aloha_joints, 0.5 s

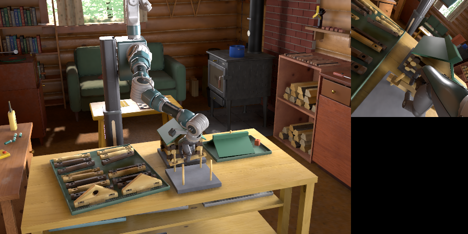R joints -36 74 27 49 103 -103 -147, 174 -660 61, -2 -6 -100, -14 99 -6, 9, tips 18 30 107, 18 62 107, 6 44 64, -10 42 57, -22 41 52. Torso joints 735. Base. Camera -158 -2134 810, 19 92 -34, 98 -20 -2
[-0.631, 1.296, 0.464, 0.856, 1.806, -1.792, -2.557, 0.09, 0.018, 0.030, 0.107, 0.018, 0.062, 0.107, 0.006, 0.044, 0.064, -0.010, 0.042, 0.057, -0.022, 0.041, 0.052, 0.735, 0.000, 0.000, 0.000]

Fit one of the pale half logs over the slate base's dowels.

[-0.368, 1.258, 0.185, 0.733, 1.768, -1.745, -2.635, 0.00, 0.019, 0.032, 0.106, 0.018, 0.058, 0.105, 0.006, 0.045, 0.065, -0.011, 0.043, 0.057, -0.022, 0.041, 0.052, 0.735, 0.000, 0.000, 0.000]
